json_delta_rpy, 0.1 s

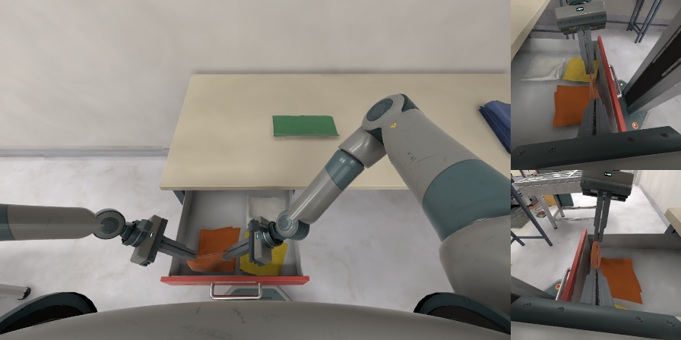R 294 90 789, -13 73 -67, 98 0 -19, 3. L 289 206 798, -14 -68 -72, -98 0 20, 3. Base. Head 0 55. Camera 127 2 1511, 57 0 -82, 0 -100 0

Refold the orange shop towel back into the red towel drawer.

{"right": {"position": {"x": 8.2, "y": -0.2, "z": -5.9}, "rotation": {"roll": 0.0, "pitch": 0.8, "yaw": 0.0}, "grip": 0.00}, "left": {"position": {"x": 7.3, "y": -0.4, "z": -6.0}, "rotation": {"roll": 0.3, "pitch": 0.3, "yaw": 0.0}, "grip": 0.00}}
